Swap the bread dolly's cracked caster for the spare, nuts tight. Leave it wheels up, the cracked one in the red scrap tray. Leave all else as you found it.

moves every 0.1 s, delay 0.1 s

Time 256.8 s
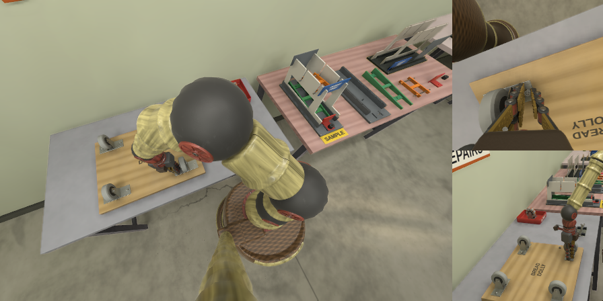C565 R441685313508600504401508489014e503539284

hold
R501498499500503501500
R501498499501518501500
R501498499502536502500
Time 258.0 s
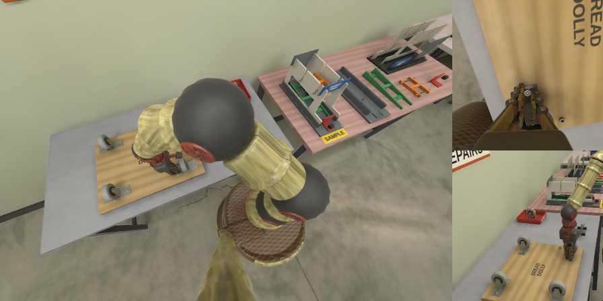C565 R441685313508600503486498599012e503540283

R501498499505561502500
R501498499505561502500
R500498499505561502500
R500498499505561503500
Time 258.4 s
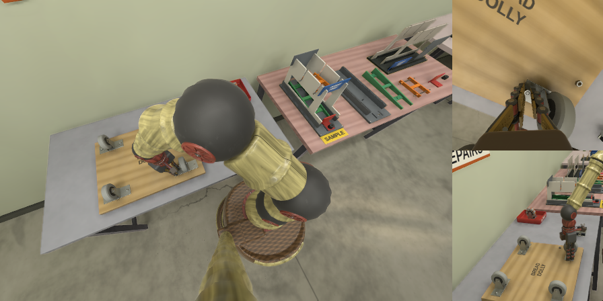C565 R441686313508600503567493574012e503540283

R500498499505561503500
R500498499505561503500
R500498499505561502500
R500498499505561502500
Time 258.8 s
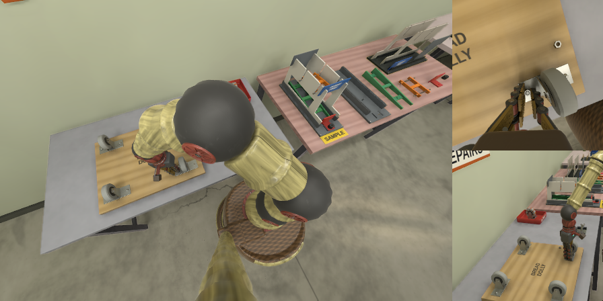C565 R441686313508600503600492495012e503540283

R500498499505561503500
R500498499506561502500
R500498499505556502500
R500498499505547502510
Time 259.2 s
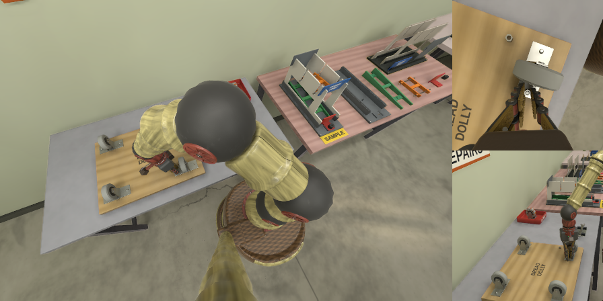C565 R441686313507600502561497421012e503541283

R501498499503529501509
hold
hold
hold
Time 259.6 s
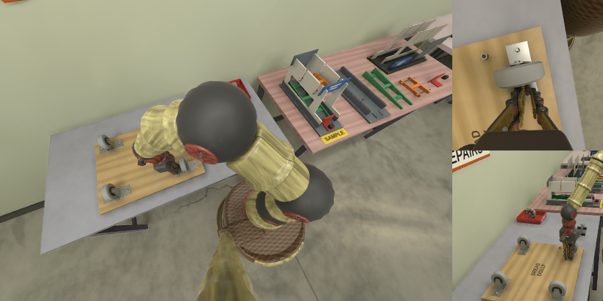C565 R441686313507600502520501402012e504541283

hold
R500498501
R500494501500495499500
R500490501500487499500
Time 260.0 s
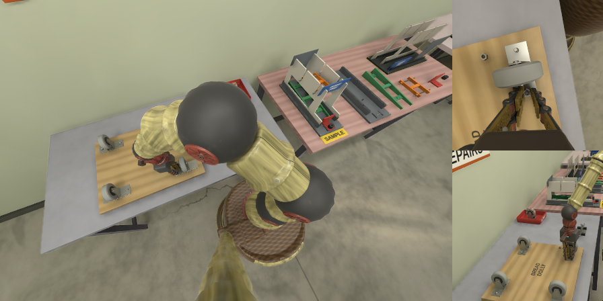C565 R441686313507600503520501402020e504540283

R501489501499467499500
R500489501497449499500
R499489501497440499500
R498490501497438498500
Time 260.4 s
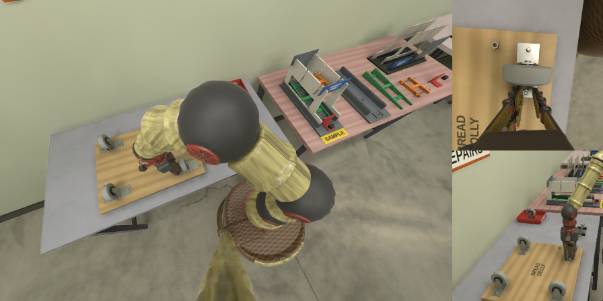C565 R442685312508600502558497418021e505540283

R498490501497437499500
R498491500497437499500
R502497499497438498500
R502500500496439497500
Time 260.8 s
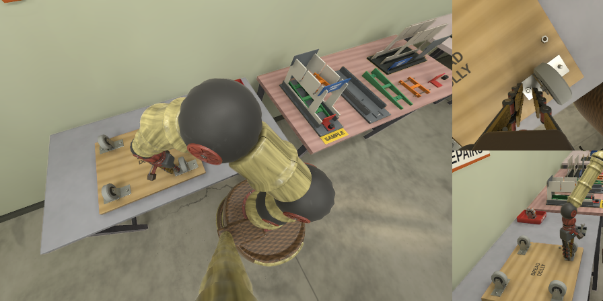C565 R441683313507600503600493493021e506539283

R501499500496439497500
R501499500496439498500
R501498499496439498500
R501498499496439498500
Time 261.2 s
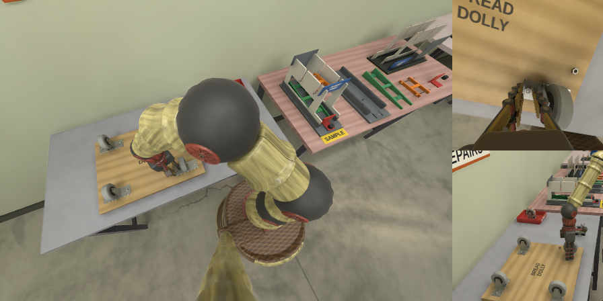C565 R441683313508600503568492573021e505539283

R501498499496439498500
R501499500496439498500
R501498499496439497500
R501498499496439497500
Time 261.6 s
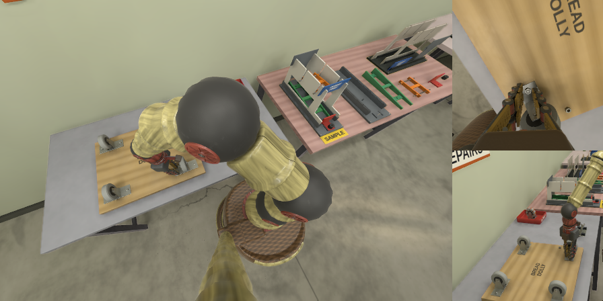C565 R441683313507600503487498599021e505539283

R500498499496439498500
R500499499496439498500
R501499499496439498500
R502498499496439498500
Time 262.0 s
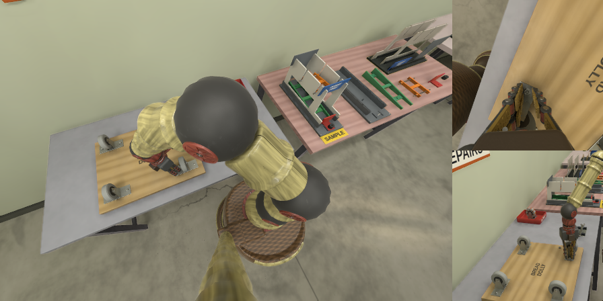C565 R441683313508600503416505554021e504539283

R502498500496440498500
R503498500496441498500
R502499499496446498500
R501498499497455499500
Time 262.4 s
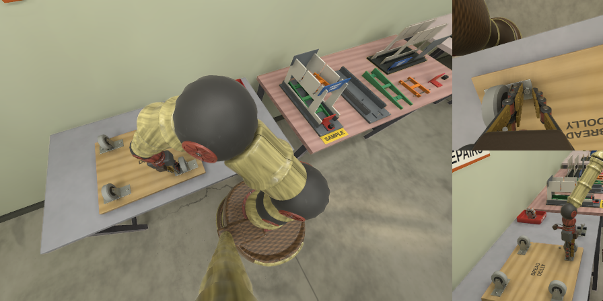C565 R441683313508600503405508470021e504538283

R501498499499473499500
hold
R501498499500499500500
hold
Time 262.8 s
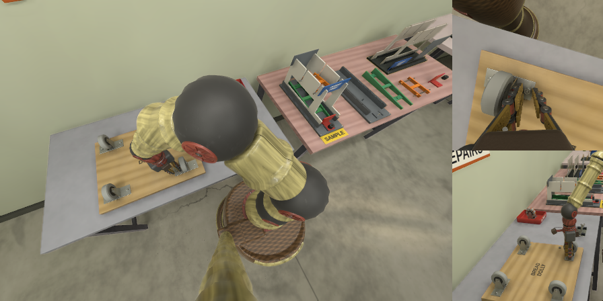C565 R441683313508600504426508433021e504538283

hold
R502498500500510501500
R502499501501518501500
R502503501501514501500
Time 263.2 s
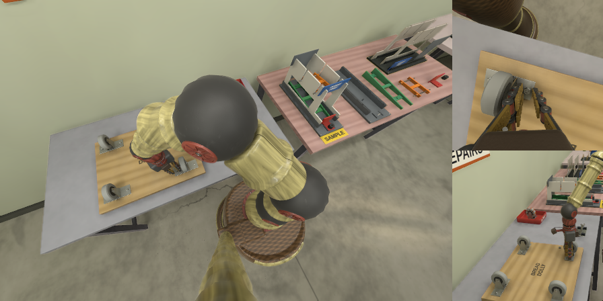C565 R441683313507600503423508437021e504538283

R502507500501505500479
R502505499500501500500
R501501499
hold
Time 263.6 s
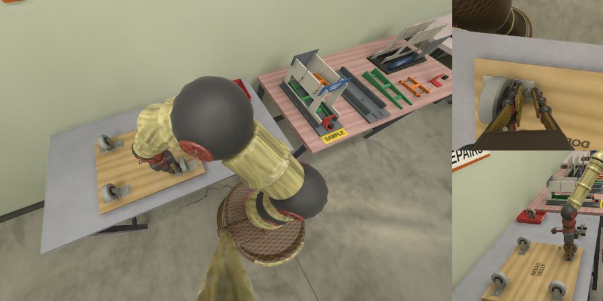C565 R441685313508600503415508447021e503539284

hold
hold
hold
hold
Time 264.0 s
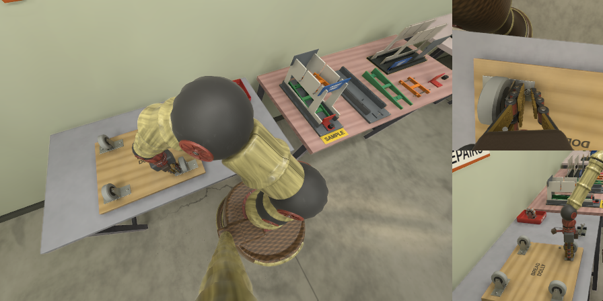C565 R441685313507600503415508447014e503539284

hold
hold
R501498499501503500500
R501498499502518501500
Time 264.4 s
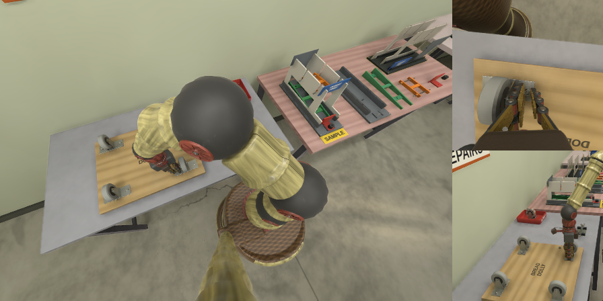C565 R441685313507600503415508447012e503539284

R501498500503536501500
R501498500503550502500
R501498500504557502500
R501498499505560502500
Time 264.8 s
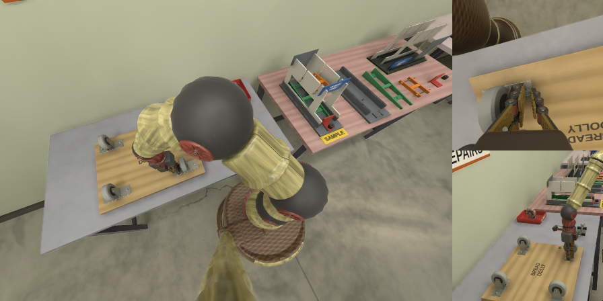C565 R441685313507600502401508489012e503539284

R501498499505561502500
R501498499505561502500
R501498499505561502500
R501498499505561502500
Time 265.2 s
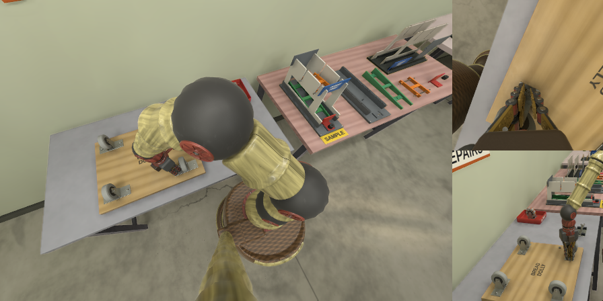C565 R441686313508600502428504569012e503540284

R501498499505561502500
R501498499506561502500
R501498499506561502500
R501498499505561503500
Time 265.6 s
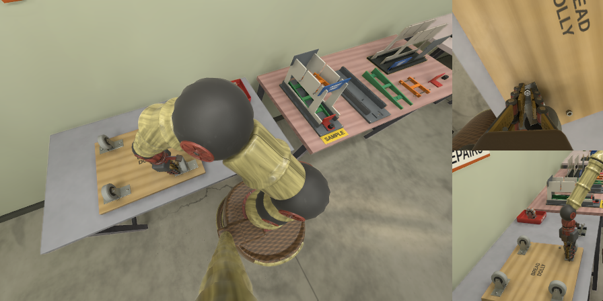C565 R441686313508600502507497600012e503540284

R501498499505561503500
R501498499505561502500
R501498499505561502500
R501498499505561502500
